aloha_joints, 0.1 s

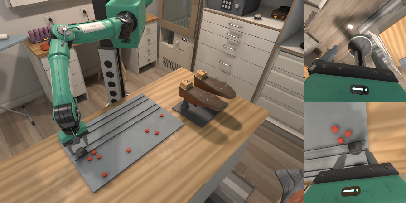R joints 69 124 -110 67 -62 63 -25, -19 -892 56, 0 0 -100, -65 -76 0, 61. L joints 121 45 -89 119 -59 100 -104, 416 185 371, 0 0 -100, 0 -100 0, 110. Torso joints 634. Base. Camera 376 -1391 797, -9 75 -65, 99 12 0
[2.114, 0.793, -1.557, 2.072, -1.035, 1.741, -1.815, 1.00, 1.212, 2.166, -1.918, 1.172, -1.087, 1.092, -0.441, 0.55, 0.634, 0.000, 0.000, 0.000]

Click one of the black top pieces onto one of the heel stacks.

[2.115, 0.792, -1.557, 2.071, -1.035, 1.741, -1.815, 1.00, 1.217, 2.163, -1.927, 1.169, -1.087, 1.088, -0.442, 0.55, 0.634, 0.000, 0.000, 0.000]
